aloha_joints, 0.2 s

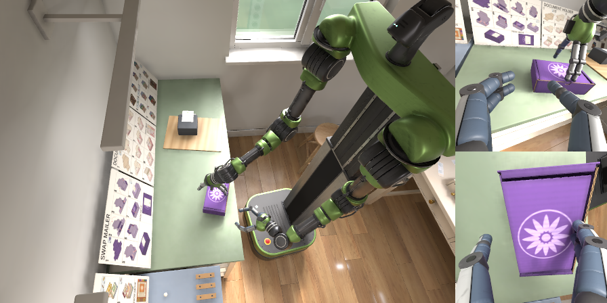R joints -23 6 74 -33 -53 -122, 519 -88 71, 0 0 -100, -93 36 0, 126, tips 0 -75 146, 12 73 147, -12 73 147. L joints 15 -16 73 85 -80 -19, 423 103 116, 84 -47 -28, -47 -88 8, 53, tips 0 36 146, 12 -34 146, -12 -34 147. Torso joints 823. Base. Camera 659 457 1387, -18 -50 -85, -97 24 6
[0.256, -0.286, 1.268, 1.490, -1.401, -0.324, 0.42, 0.000, 0.036, 0.146, 0.012, -0.034, 0.146, -0.012, -0.034, 0.147, -0.397, 0.099, 1.286, -0.580, -0.928, -2.133, 1.00, 0.000, -0.075, 0.146, 0.012, 0.073, 0.147, -0.012, 0.073, 0.147, 0.823, 0.000, 0.000, 0.000]

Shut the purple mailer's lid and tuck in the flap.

[0.256, -0.287, 1.269, 1.492, -1.400, -0.326, 0.42, 0.000, 0.036, 0.146, 0.012, -0.035, 0.146, -0.012, -0.034, 0.146, -0.399, 0.080, 1.370, -0.564, -0.980, -2.170, 1.00, 0.000, -0.074, 0.146, 0.012, 0.072, 0.147, -0.012, 0.071, 0.148, 0.823, 0.000, 0.000, 0.000]
